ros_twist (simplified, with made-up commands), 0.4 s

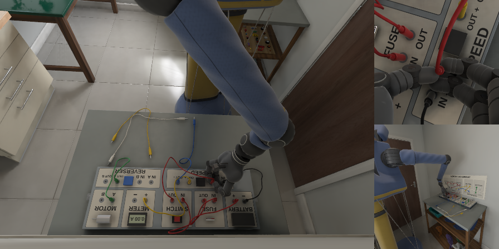R 818 -286 44, 17 -35 -92, -99 -7 -15, 0, tips 0 -8 157, 15 15 160, -15 0 158. Base. Camera 961 -482 793, -49 17 -86, 21 97 8

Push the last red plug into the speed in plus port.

twist: {linear: {x: -0.002, y: -0.002, z: -0.026}, angular: {x: 0.25, y: 0.17, z: 0.08}}
gripper: {position: 0.000}
thumb: {thumb_x: 0.000, thumb_y: 0.000, thumb_z: 0.000}
index: {index_x: 0.000, index_y: 0.000, index_z: 0.000}
middle: {middle_x: 0.000, middle_y: 0.000, middle_z: 0.000}
cmd_vel: {linear: {x: 0.000, y: 0.000}, angular: {z: 0.000}}
